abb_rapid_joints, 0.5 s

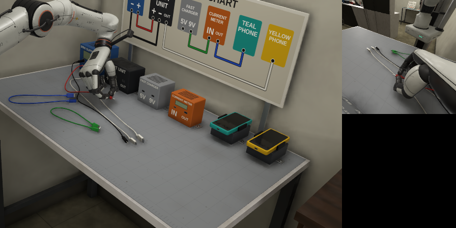R joints -39 67 42 -76 144 138, 607 284 34, 27 -37 -89, -84 -54 -3, 0, tips 25 54 154, 26 80 156, 9 63 92, -14 60 82, -31 58 74. Torso joints 460. Base. Camera 127 -1012 674, 45 78 -44, 89 -44 14
MoveAbsJ [-38.9,66.7,41.6,-75.7,143.8,138.3], vmax, fine, tool0;
g_MoveTo 0.0;
Set_thumb [24.6,54.4,154.3];
Set_index [25.9,79.7,156.4];
Set_middle [9.4,62.8,91.6];
Set_ring [-14.0,60.1,81.8];
Set_little [-31.1,58.4,74.3];
Set_torso [459.7];
Set_base [0.0,0.0,0.0];

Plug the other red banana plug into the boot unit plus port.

MoveAbsJ [-44.4,52.4,62.1,-62.1,116.1,147.3], vmax, fine, tool0;
Set_thumb [25.4,62.0,150.8];
Set_index [27.0,73.1,152.9];
Set_middle [9.4,63.9,90.1];
Set_ring [-15.0,61.1,80.3];
Set_little [-30.9,59.5,72.7];
